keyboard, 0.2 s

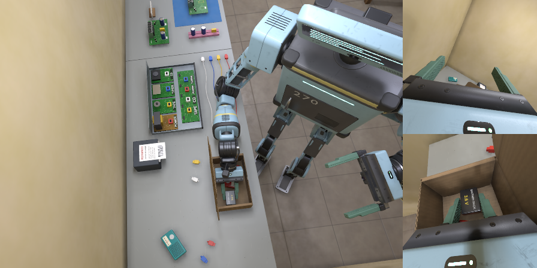R 74 1192 246, 5 61 -79, -100 0 -7, 41. L 299 668 151, -95 7 -30, -30 -27 91, 110. Base. Camera 1222, -4 91 41, 100 4 0

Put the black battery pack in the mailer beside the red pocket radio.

R> f6 x5
